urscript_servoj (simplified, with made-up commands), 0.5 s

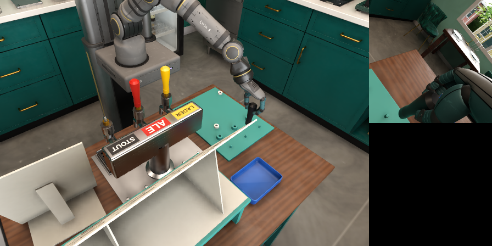R joints -1 41 19 84 -36 23 32, 616 150 164, 0 0 -100, 99 16 0, 20, tips 13 21 104, 20 54 105, 5 53 105. Torso joints 553. Base. Camera 968 -458 747, -54 46 -71, 63 77 2
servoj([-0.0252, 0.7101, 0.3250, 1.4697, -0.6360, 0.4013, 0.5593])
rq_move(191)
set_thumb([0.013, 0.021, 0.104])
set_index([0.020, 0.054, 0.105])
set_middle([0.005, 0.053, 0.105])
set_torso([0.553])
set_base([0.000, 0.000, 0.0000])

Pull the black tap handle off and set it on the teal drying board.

servoj([-0.1261, 0.8098, 0.2174, 1.4627, -0.6928, 0.2896, 0.6553])
rq_move(238)
set_thumb([0.013, 0.036, 0.100])
set_index([0.019, 0.047, 0.103])
set_middle([0.005, 0.045, 0.102])
set_base([0.000, 0.000, -0.0001])
